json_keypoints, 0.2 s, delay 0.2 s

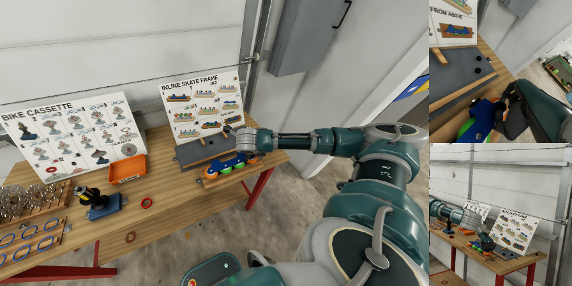R 425 -340 46, 1 0 -100, 38 -93 0, 8, tips 17 30 106, 18 63 108, 6 45 62, -10 43 56, -22 42 51. Base. Head -23 48. Camera 126 -35 575, 62 -26 -74, -39 -92 0
{"arm": {"points": [424.5, -340.2, 166.3, 420.0, -327.3, 46.2, 430.7, -353.6, 46.3], "thumb": [16.8, 30.5, 106.2], "index": [18.4, 62.6, 108.0], "middle": [6.1, 45.2, 62.3], "ring": [-9.8, 42.9, 55.7], "little": [-22.0, 42.0, 51.1]}, "base": [0.0, 0.0, 0.000], "head": [-0.396, 0.835]}

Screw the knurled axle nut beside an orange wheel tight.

{"arm": {"points": [424.1, -341.6, 166.9, 407.5, -337.0, 46.8, 441.6, -347.1, 47.0], "thumb": [16.1, 25.5, 106.5], "index": [18.6, 67.0, 108.1], "middle": [6.1, 45.2, 62.2], "ring": [-9.9, 43.1, 55.5], "little": [-21.7, 42.1, 51.2]}, "base": [0.0, -0.1, -0.001], "head": [-0.394, 0.835]}
